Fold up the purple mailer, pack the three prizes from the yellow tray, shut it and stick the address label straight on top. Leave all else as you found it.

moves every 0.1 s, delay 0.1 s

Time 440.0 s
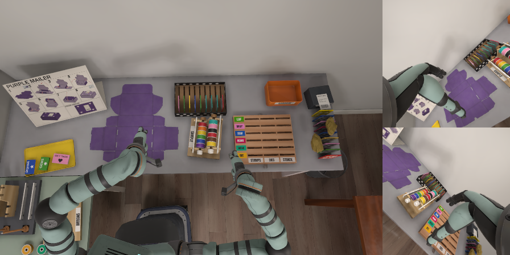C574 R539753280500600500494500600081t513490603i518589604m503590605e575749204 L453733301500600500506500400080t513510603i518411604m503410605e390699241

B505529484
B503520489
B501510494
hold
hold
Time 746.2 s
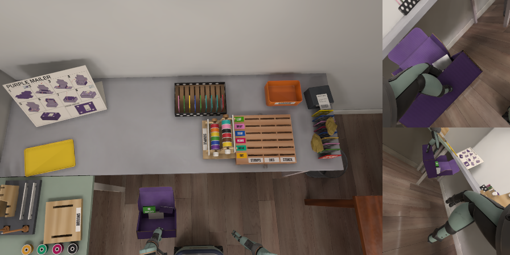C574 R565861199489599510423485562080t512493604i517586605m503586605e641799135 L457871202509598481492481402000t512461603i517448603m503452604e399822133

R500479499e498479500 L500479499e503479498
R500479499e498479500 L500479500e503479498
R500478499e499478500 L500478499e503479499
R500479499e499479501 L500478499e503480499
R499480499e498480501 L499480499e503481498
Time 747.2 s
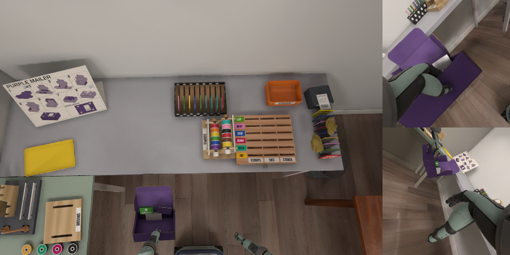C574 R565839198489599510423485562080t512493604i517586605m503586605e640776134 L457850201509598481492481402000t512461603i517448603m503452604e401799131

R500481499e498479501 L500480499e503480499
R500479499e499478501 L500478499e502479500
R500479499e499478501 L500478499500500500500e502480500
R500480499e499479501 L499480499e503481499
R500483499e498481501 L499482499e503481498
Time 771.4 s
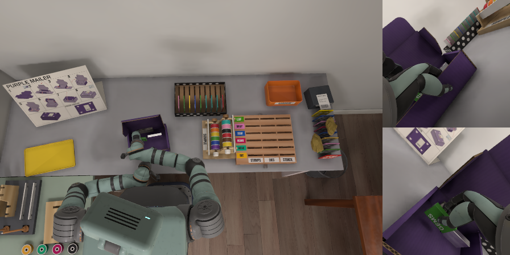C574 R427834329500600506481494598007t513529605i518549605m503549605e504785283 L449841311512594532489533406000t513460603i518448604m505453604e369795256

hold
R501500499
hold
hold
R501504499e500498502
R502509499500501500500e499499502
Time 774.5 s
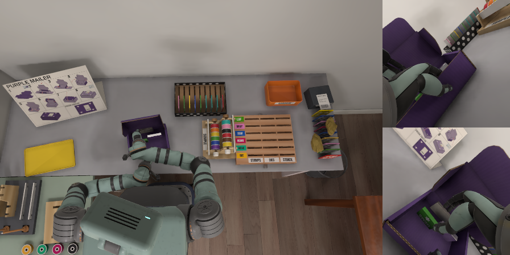C574 R431816324498600500471499596055t513506605i517574605m503573606e511783286 L449841311512594532489533406000t513460603i518448604m502453603e369795256

R510451493497494505500e513493507
R510450494497494506500i500507499
R509450494497494507500i500504500 Lm500514492
R509451495497494507500
R508452497497494506500
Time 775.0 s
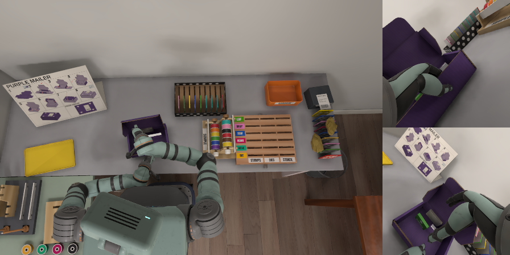C574 R436789321486599494460500592080t513493604i518587605m504586605e517779290 L449841311512594532489533406000t513460603i518448604m502453603e369795256

R502460511495493502500 Lm502512494
R495470527492493498500
R489480538489492496500
R486490544489492495500e482457525 Li500511496m501514493
R486503544491495495500e485455522
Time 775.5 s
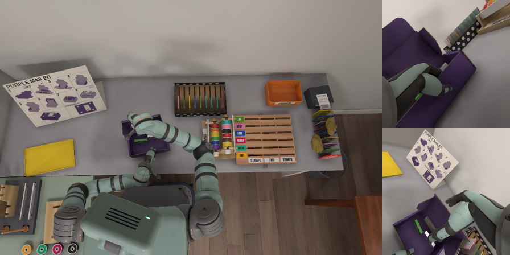C574 R432775338493596474447519583080t513493604i518586605m504586605e511761302 L449841311512594532489533406000t513460603i518448604m502453604e369795256

R488515543493498495500e481462515
R490522542494498495500e470472507 Lm503511494
R492522539495499496500
R495514523497500498500
R499506506500500499500
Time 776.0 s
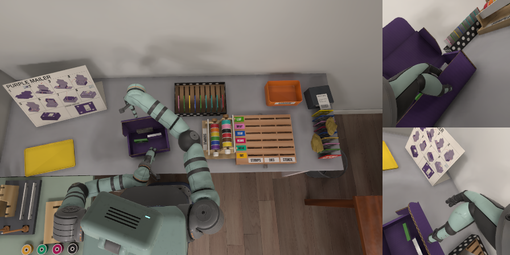C574 R427784356500593462446532578080t513493604i517586605m504586605e496746306 L448841311512594532489533406000t512460603i518447604m501453604e369795256

hold
R502499499 Lt500473483m503513494
hold
hold
R503506493500501500500 L501499499i499510496m497515491
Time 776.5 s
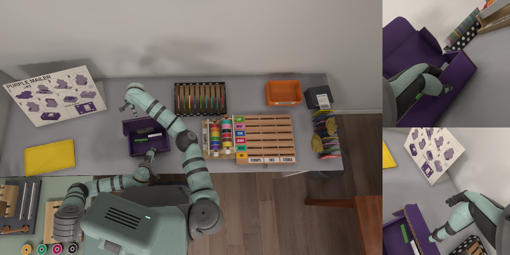C574 R427785356500593463446531578080t513493604i517586605m504586605e495746306 L449841311512594532489533406000t514460603i519448604m508452604e369795256

R505512486 L501500499
R505509481502500500500
R505505476503499501500
R505506468505497500500
R505508462507496499500
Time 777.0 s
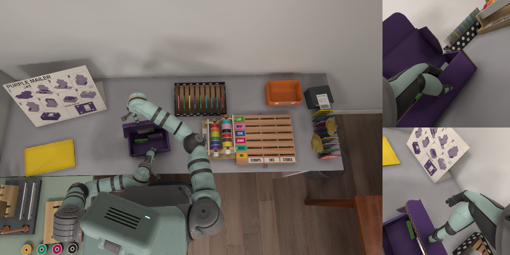C574 R429790345500595469445527579080t513493604i517586605m504586605e506756304 L449842311512594532489533406000t514460603i519448604m506453604e369795256

R505510464507495499500
R504512469506495499500
R503512473505496499500
R503511477504497499500
R501507486503498499500
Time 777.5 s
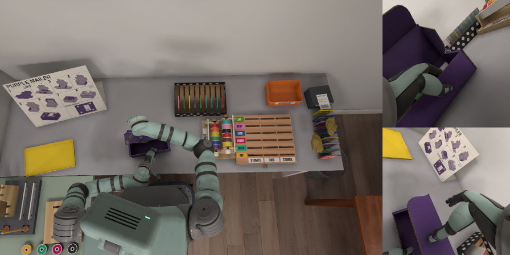C574 R432797329504598480440518578080t513493604i517586605m504586605e514765300 L449842310512594532489533406000t514460603i519448604m506453604e369795256

hold
hold
Rt501499499
R501500497500499500500
R502504490502498500500t501500499
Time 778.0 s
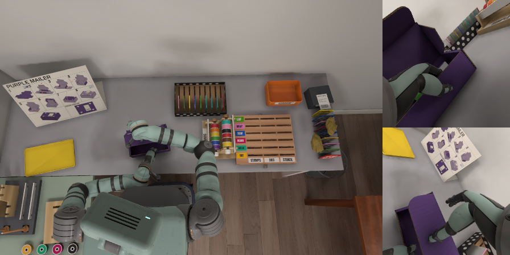C574 R432798327505598482438518577080t512493603i517586605m504586605e514766300 L449842311512594532489533406000t514460603i519448603m506453604e369795256

R503510484504496499500t501501500
R503514481504496499500t501502501
R503514483504497500500t501503501
R502509490503498500500t502504501
R501504496
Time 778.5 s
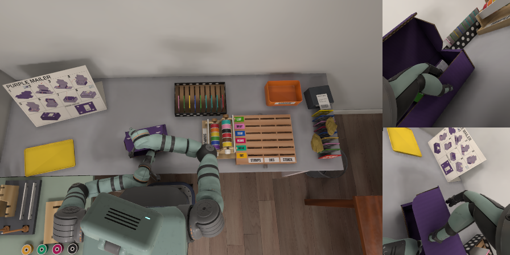C574 R433803320507599488434514574077t513496604i517586605m504586605e517770297 L449842310512594532489533406000t514460603i519448603m506453603e369795256

Lt498472482i499508498m499514493
hold
hold
Rt501500500 Li500510496m503511495
hold
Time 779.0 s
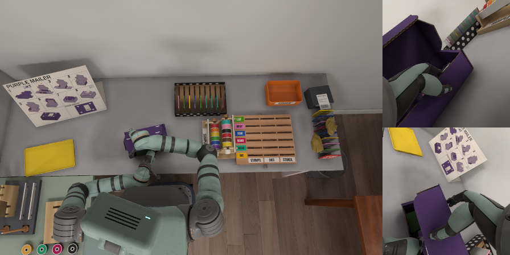C574 R433804320508599488434514574076t513497604i518586605m504586605e517771297 L449842311512594532489533406000t512460603i518448604m501454603e369795256

Rt501500500
Li499510497m500513493
hold
Li499509497m498514492
Lm497515491
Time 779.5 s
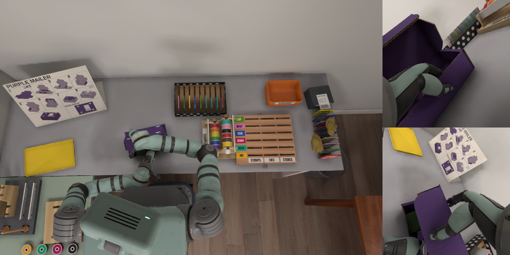C574 R433804320508599488434514574076t512497604i517586605m504586605e517771297 L449842311512594532489533406000t514461603i519449604m507453604e369795256

hold
hold
Rt502500500 Lm501512494
Rt502500500
hold
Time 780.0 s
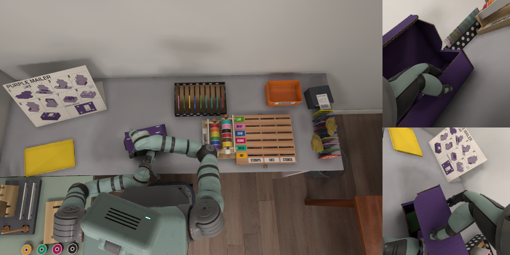C574 R433804320508599488434514574076t513497604i517586605m504586605e517771297 L449842310512594532489533406000t513460603i519448604m506453604e369795256

R500497502500500501500 L500499500498500500500m498515492
R499492507498500501500 L500498500494500499500e498496507
R498489510497500501500t503500500 L500498500492500498500
R497488512497501501500 L500498501491500498500
R498488512497502501500 L500499501491500498500
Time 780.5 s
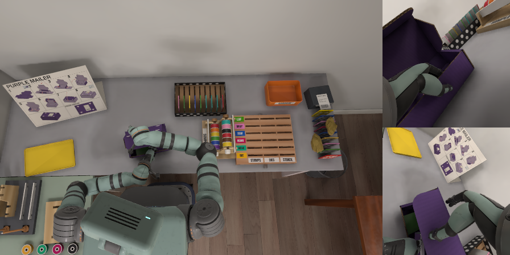C574 R432800325507598483434517573076t514497604i517586605m504586605e515767299 L449841311514597522490523403000t513460603i519448604m505453604e368794259

R498488512497502501500 L500499500491500498500
R497486519496503501500t501500501 L501499499494500499500m500513493
R496481531493505501500 L501499499
R495481537492506501500
R494484538492506502500t499500499 Lt500472482m504510495
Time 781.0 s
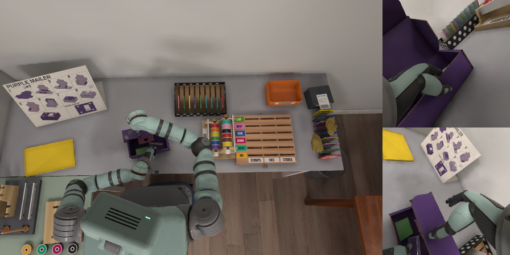C574 R430792338504596472440525576076t515497605i517586605m504586605e509758304 L449841311516598513490515402000t512460603i518448604m500454604e368793260

R494485534494505502500t498499500
R496485527496504501500t498496500
R498488517 Li499510497m500514493
Rt499497500
L501499499m499515492
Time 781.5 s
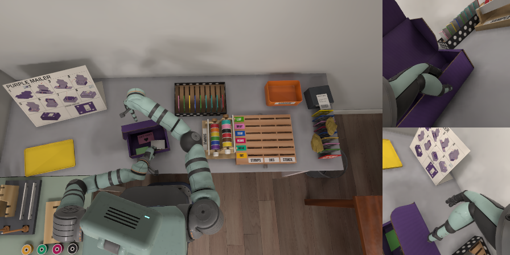C574 R427786351500593464443530577080t513493604i517586605m504586605e500750306 L448841311516598513490515402000t514460603i518448604m508453604e368793260

Lm497516491
hold
Li500510496m502513493
R505497500501500501500t500497499i500503499m500504500
R522490503507500505500t500496499 L500501499
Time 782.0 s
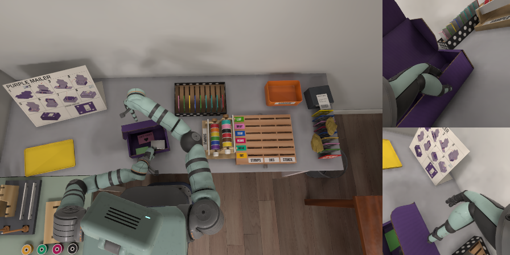C574 R428786351500594465443529577081t513492604i518586605m504586605e501750306 L449841311516598513490515402000t512460603i518448604m501453604e368793260

R541485505512500508500i500503499 Lm504511494
R551486504513499509500 L502501499499500500500
R554490502512499508500e554522486 Lm502513493
R553493501511498507500 Lt499473483m499515492
R551497499511498506500 Li499509497m497516491
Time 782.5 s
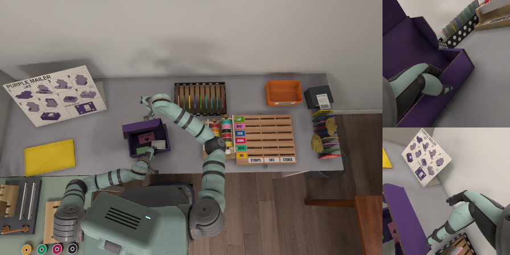C574 R453780354485598488440501580081t513489603i518589604m504589605e531761300 L449842311516598513490514402000t514460603i519448603m508452604e368793260

R548506493512498505500
R543517486512498505500 L499501499
R534527479511498504500
R527534475510498502500
R524538474510498502500
